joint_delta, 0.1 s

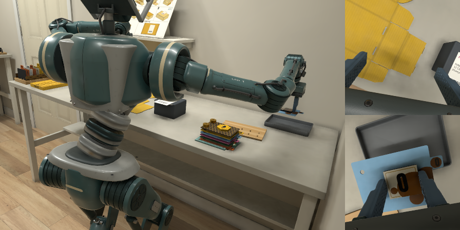R joints 55 69 -35 70 68 -91 8, 496 -586 908, 24 -7 -97, -27 -96 0, 51. L joints 109 45 -87 128 -92 92 -96, 400 139 1006, 38 1 -92, 3 -100 0, 110. Torso joints 316. Base. Camera -689 -504 1251, 87 33 -35, 37 -93 5

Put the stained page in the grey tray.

R500500500501500500501491 L500501500500500499499500 B494475514
